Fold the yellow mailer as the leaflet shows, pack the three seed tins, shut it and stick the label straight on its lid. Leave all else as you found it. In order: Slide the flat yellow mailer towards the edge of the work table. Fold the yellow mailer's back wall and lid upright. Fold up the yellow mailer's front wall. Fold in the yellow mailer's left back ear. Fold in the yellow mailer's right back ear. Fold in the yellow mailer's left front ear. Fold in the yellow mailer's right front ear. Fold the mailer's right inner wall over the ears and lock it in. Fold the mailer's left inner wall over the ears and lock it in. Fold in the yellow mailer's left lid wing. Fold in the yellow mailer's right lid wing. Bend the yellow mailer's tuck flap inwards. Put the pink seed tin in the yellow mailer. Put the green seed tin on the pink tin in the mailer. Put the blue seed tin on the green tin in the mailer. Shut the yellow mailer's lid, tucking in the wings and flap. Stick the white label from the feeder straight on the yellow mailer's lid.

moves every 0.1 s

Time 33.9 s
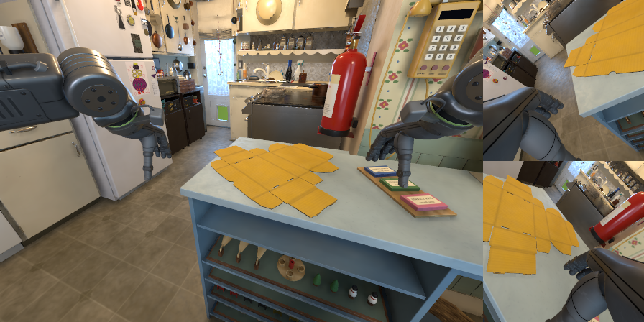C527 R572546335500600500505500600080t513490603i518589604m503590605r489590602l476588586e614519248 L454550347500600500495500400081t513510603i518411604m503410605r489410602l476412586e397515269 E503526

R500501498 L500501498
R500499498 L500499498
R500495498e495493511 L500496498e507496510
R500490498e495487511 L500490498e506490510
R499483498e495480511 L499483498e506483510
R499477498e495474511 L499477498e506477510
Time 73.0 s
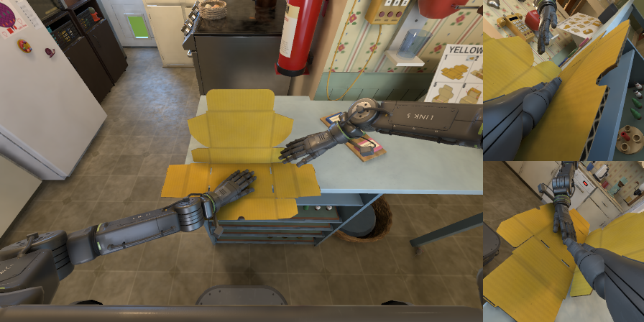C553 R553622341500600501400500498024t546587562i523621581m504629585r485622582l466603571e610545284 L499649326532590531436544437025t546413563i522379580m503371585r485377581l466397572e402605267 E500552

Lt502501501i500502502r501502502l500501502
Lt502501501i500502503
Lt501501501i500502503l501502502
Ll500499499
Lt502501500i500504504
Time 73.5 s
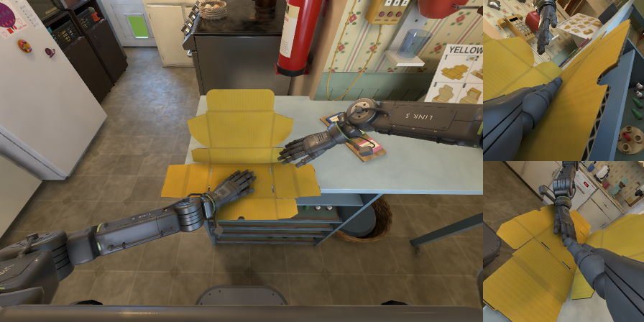C553 R553622341500600500400500497024t546587562i523621581m504629585r485622582l466603571e610545284 L498648326532589532436545437025t547413563i523379581m503371586r485379583l467397573e402605267 E500552

Li499504504m498506505l500498498
R500501499 Lt501501500r500501500
Li500501501m498505505r500501500
Lm498505505r500501500
Lt501501500m498506506r500501499
Li499502502m498505505r500500498
Lt501500500m497505506r499500498
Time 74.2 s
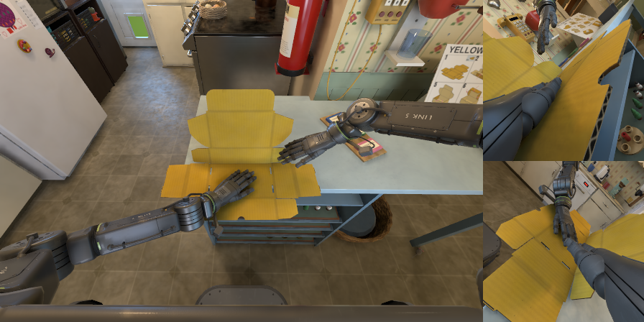C553 R553622341500600500400500497024t546587562i523621581m504629585r485622582l466603571e610545284 L498649326532590531436545437025t546413562i523379581m504371585r486378582l467396571e401605267 E500552

Lt502501501m497506506r499499497
Rt504498500i499499501 Lm497506506r499499496
Rt520482508i498497503m500497502r500499500 Lr499498496
Rt525454522i497493506m500492504r501497502l502500500 Lt502501501
Rt506426532i496491507m500489504r503494504l504501499 Li499503503r500501501
Rt468413526m500486503r504495503l506502498 Lm498506507r501502503
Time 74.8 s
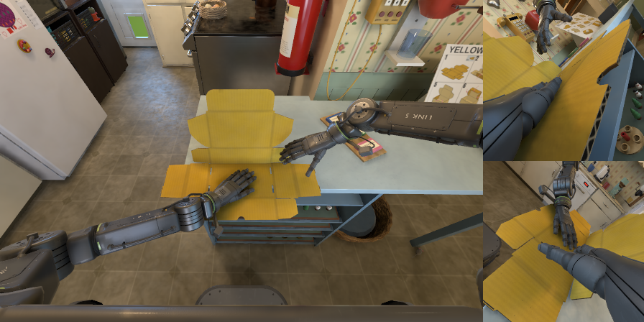C553 R553622341500600500400500497059t570546584i519614587m504621590r487618584l468604571e610545284 L499649326532590531436544437025t547413562i522379580m503371585r485376578l467396571e402605267 E500552

Rt446425507i498496503m500491501r503494503l506501499 Lt501501501
Rt454455494m500495500r501495502l504501499 Lt501501501i499503504r500501502l500501500
Rt475478490 Lr500501502
Rt494491494r500499500 Lr500500501l500501501
Rt497497496 Li499504504m498506506r500501502
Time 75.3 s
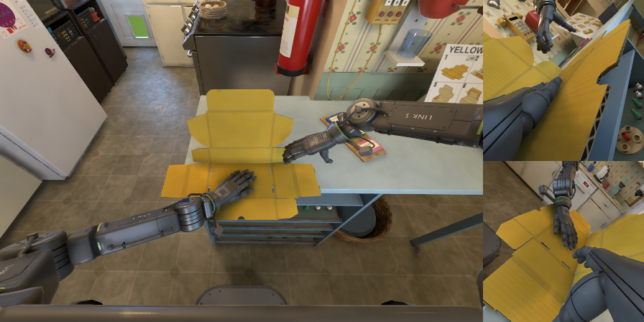C553 R553622341500600500400500497080t515470591i518610590m504611591r489611588l474605570e610545284 L498649326532590531436544437026t547413562i522379581m503371585r485377581l467397571e402605267 E500552

Rt498501500i500498502m500497502r500498502l501499502 L499505498l500500501
Rt498507506i500492507m500492507r500492507l502494507 L499494498r500503503
Rt499509508i500493505m500493505r500494505l502495505 L498481496m498506507r500504504
R500500498t500507505i500496502m500498501r500494504l501496505 L491476480498503503500i500504504m498506506r500503502l500499499
R498500497t500497497i500497502m500498501l500500501 L483478459498507502500t499499500i501500500m499504504r500499498
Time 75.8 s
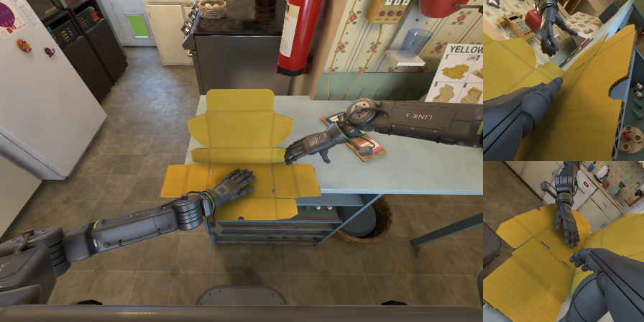C553 R552622341500600500400500497080t513477596i517603595m504604596r489604593l476600576e610545283 L498645325530590530436543437022t548414563i522383584m502376591r485381585l467397572e400602267 E500552

R481503496t500498499i500496503m500496504r500496503l500498502 L476485441499510502500i501497498m501497496
R461507495t500499500m500496504l501497503 L473491431499512502500i500497497m502494494
R444511495500501499500t500503502m500497503 L476496427498513502500t501500499e468474474
R435513495t500504502m500498500 L482501425498513502500t500500499i500499498e474478475
R432513495501502500500t500506503i500498501m500497500 L493510424498513502500i500498497e484489478
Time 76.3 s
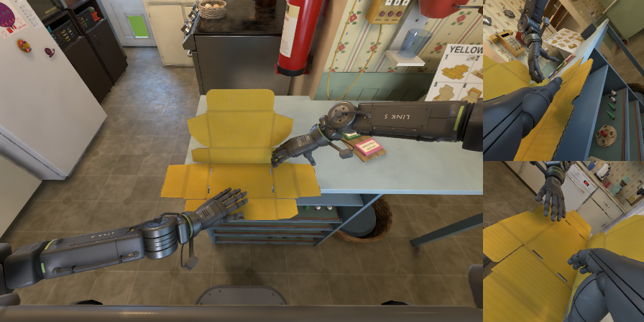C553 R539624340500600500400500498080t513477596i517599598m504600600r489600596l477597579e604545290 L489640302532592525426540446024t547413562i522381584m504371586r485379582l467396571e387593257 E500552

R431514494501502500500t500517507i500490504m500494501 L502519427498513502500i500498497
R433518494t500501501i500501500m500501500 L507536447498513502500
R437524495 L506550474498513502500
R453528496 L504549510498513502500
R472528497 L502535536498513502500
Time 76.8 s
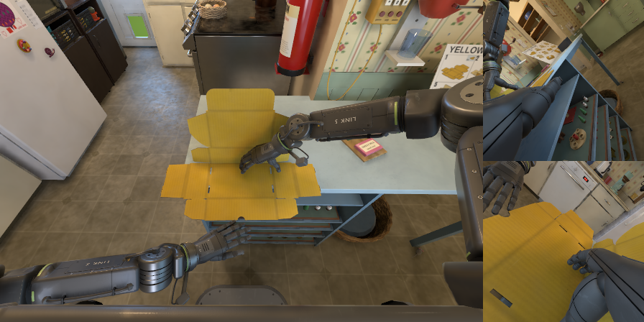C553 R515632340501600500400501499080t513481599i517599599m504600600r489600596l477597579e587546301 L490652285533593517417537458024t547413562i522382584m504371586r485379582l467395570e387596252 E500552

R488521497 L501510531l500501501
L500489511499505501500l498502502
R501508497500500500500m501497502 L501474494499500501500l497502502
R501506497 L502465490499497501500l495502501
Rt501500500m503496503 L503461497498495501500l496502502e496482516
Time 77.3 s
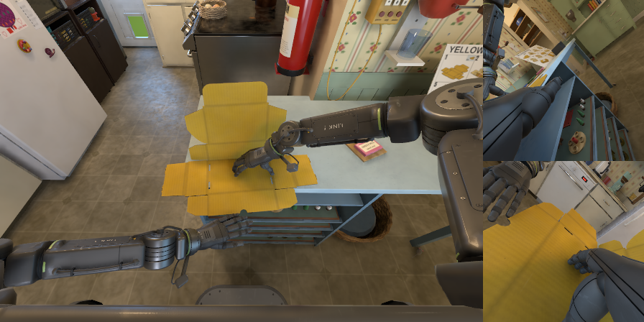C553 R511635340499600501400499500080t512479598i517599598m501602598r489600596l477597579e584549303 L490650291533593515414536464024t547413562i522382584m504371586r485379582l468396571e386591260 E500552

Ri501500500 L504461506498494502500l497502501e499481522
Rm503495502 L504466515498494502500l499500500e502482526
Rm503495503 L504472521498493503500l501500500e505485527
L505480525499491502500l501499500e509493525
Rt501502501m503495503 L507486527500488501500
